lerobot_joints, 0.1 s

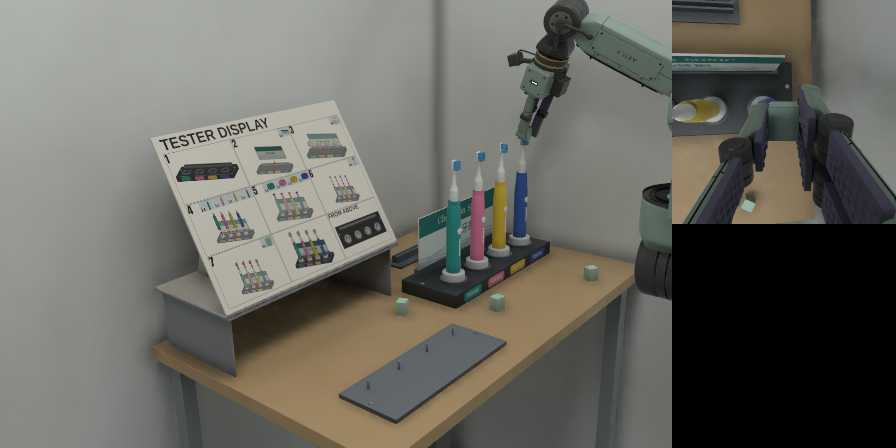R joints 90 111 -58 95 -79 98 12, 654 -306 1140, 38 -16 -91, -3 -99 16, 18. Torso joints 614. Base. Camera -83 1053 1442, 66 -69 -31, -73 -68 -4
{"j1.pos": 90.3, "j2.pos": 111.3, "j3.pos": -57.6, "j4.pos": 94.5, "j5.pos": -78.7, "j6.pos": 98.4, "j7.pos": 11.9, "grip.pos": 15, "t1.pos": 613.6, "forward.pos": 0.0, "left.pos": 0.0, "turn_left.pos": 0.0}

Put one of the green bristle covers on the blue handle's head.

{"j1.pos": 86.6, "j2.pos": 111.6, "j3.pos": -59.7, "j4.pos": 86.6, "j5.pos": -73.9, "j6.pos": 103.0, "j7.pos": 9.8, "grip.pos": 0, "t1.pos": 613.6, "forward.pos": 0.0, "left.pos": 0.0, "turn_left.pos": 0.0}
